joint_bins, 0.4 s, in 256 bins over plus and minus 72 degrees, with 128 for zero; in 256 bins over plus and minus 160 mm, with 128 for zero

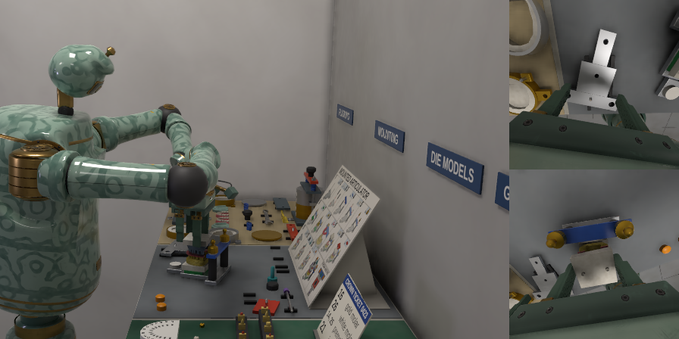R joints 96 12 -89 102 -127 110 68, 414 14 955, -2 1 -100, -23 -97 -1, 65. L joints 113 49 -119 132 -119 84 42, 365 197 911, 0 -1 -100, -26 -97 1, 81. Torso joints 295. Base. Camera 441 -1476 1426, 7 98 -19, 100 -7 3

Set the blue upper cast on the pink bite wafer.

127 128 128 128 128 127 128 131 128 128 128 128 128 128 128 187 128 128 128 128
